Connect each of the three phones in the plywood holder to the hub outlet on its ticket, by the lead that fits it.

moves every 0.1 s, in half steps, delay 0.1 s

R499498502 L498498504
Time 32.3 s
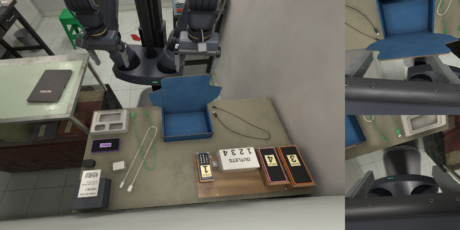C560 R434607372500600500401500512110e433555450 L514600353500600500401500512110e528554429

R498494504 L499494502
R498484504e500484500 L499482502e500484500
R497468503e500468500 L497468501e500468500
R497454501e500456500 L497454503e500456500
R499446502e499456497 L498444504e499456497
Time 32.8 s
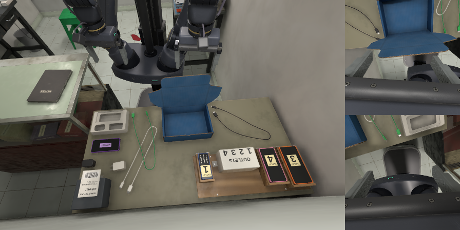C560 R434602372500600500401500512110e433552450 L514596353500600500401500513110e528551429

R499446502e498456499 L499444502e499456497
R498452504e500456500 L498452504e500456500
R498454504e500456500 L497454503e500456500
R498456504e500456500 L498456504e500456500
R499456502e500456500 L499456502e500456500
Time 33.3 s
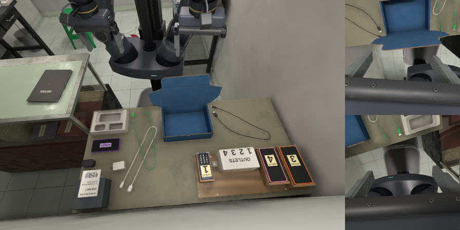C560 R434589372500600500401500512110e433541450 L514583353500600500401500512110e528540429

R497456501e500456500 L499456502e500456500
R497458501e500458500 L498456504e500458500
R498462504e502458501 L497460503e500458500
R498472504e504460502 L497470503e501458503
hold
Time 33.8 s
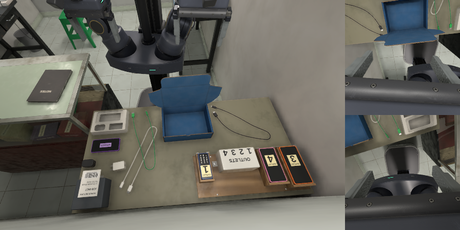C560 R434579372500600500401500512110e433529450 L514572353500600500401500512110e528529429

hold
hold
hold
hold
B500501500
B501508500
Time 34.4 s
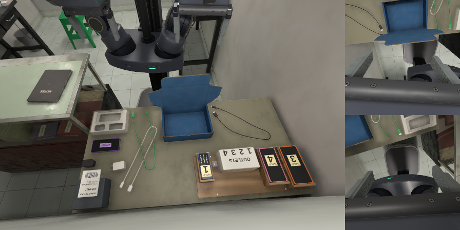C560 R434578372500600500401500512110e433526450 L514572353500600500401500512110e528526429

B503522500
B506538500
B508551500
B509558500
B510560500
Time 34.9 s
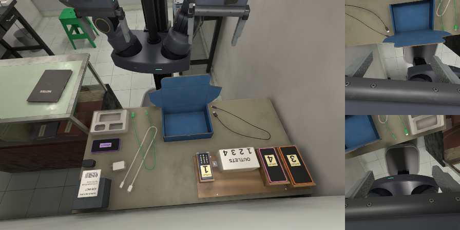C560 R447578368500600500401500512110e446526446 L527571350500600500401500513110e541526425

B509555500
L494496504 B508548499
B505535499
B503520500
hold
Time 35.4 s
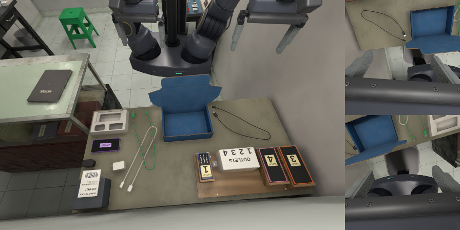C560 R473578360500600500401500513110e472526439 L553572342500600500401500513110e567526418

hold
hold
hold
hold
hold
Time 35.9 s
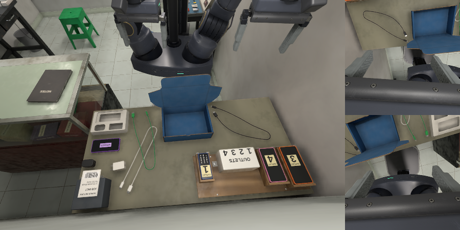C560 R474578360500600500401500513110e473526438 L554571342500600500401500513110e568526417

hold
hold
L498520505497516501460
L496544509496532500460
L496570514493548501460
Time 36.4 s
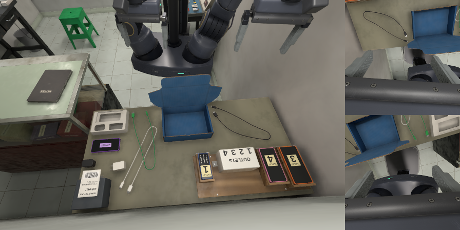C560 R474578360500600500401500513110e474526438 L554573342500600500401500516110e569526418

L494580513492558503500
L496590514491566505460
L496590514491566505460
L496590514493564506460
L493588515493564506460
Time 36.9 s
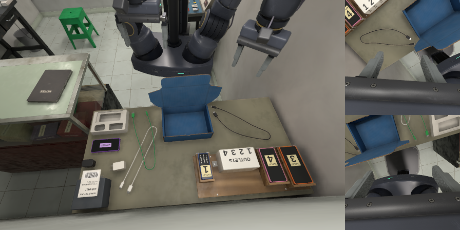C560 R474578360500600500401500513110e473526438 L554594344495600494422500563070e570525424

L493590515495566506465
L495590515495566506500
L496590514497564507500
L496590514496566509500
L494588513498566510500
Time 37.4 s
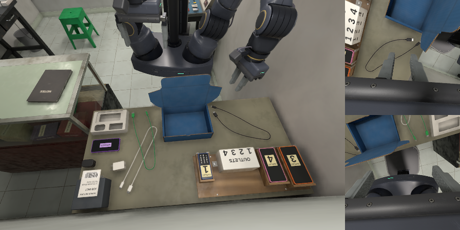C560 R474578360500600500401500513110e474526438 L553618347486599496469500595028e570526420

L493590515499566508500
L493590515499566508500
L495590515500566509500
L496588514503566508500
L496588514503564508500
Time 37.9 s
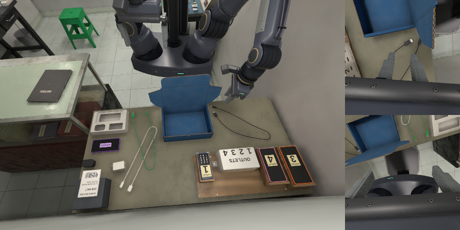C560 R474578360500600500401500513110e473526438 L552642350478597506527500596028e573531403

L494590513503566508500
L495590515504566506500
L494592517505566504500
L495586515505562504500
L494570513505550504500
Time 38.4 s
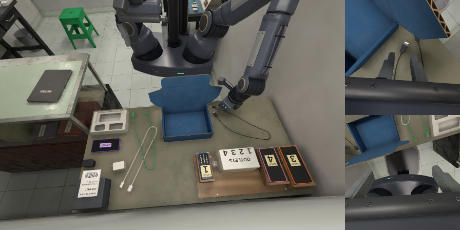C560 R475578360500600500401500513110e473526438 L551665354480595523575500566028e576545382

L495548511504536502500
L497524507502520501500
hold
hold
hold
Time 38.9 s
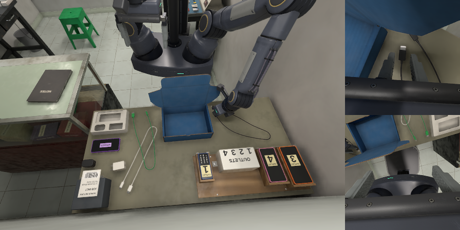C560 R474578360500600500401500513110e473526438 L550677356485594531591500542028e576554373

hold
hold
L498496504
hold
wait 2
L499518502
